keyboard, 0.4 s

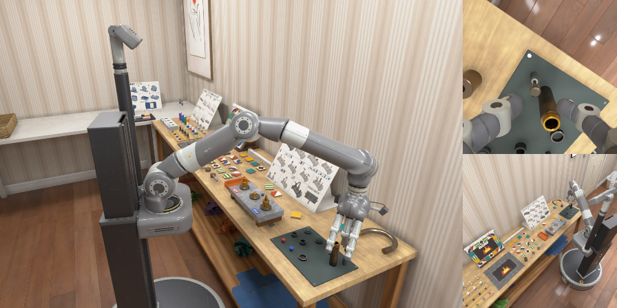R 397 697 895, -4 100 -5, -57 -6 -82, 37, tips 0 -31 176, 30 125 157, 0 29 178, -30 124 157. Base. Camera 822, -1 39 92, 100 1 0

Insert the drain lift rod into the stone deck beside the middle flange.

> d2 f34 w1 x13 index 0 1 -2 ring 0 1 0
